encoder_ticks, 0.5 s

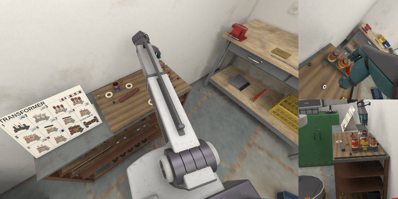R joints 2 95 199 -35 -80 69, 779 -125 223, 0 -1 -100, 34 -94 1, 70, tips 15 5 122, 21 90 123, 4 90 123, -12 90 120, -28 90 104. Torso joints 689. Base. Camera 22 148 837, 54 -18 -82, -32 -95 0
2072,3124,199,1652,1134,2837,70,15,5,122,21,90,123,4,90,123,-12,90,120,-28,90,104,689,0,0,2048

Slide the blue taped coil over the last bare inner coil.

1936,3136,197,1632,1043,2938,70,15,5,122,21,89,123,4,91,123,-12,89,120,-27,90,104,689,0,0,2048
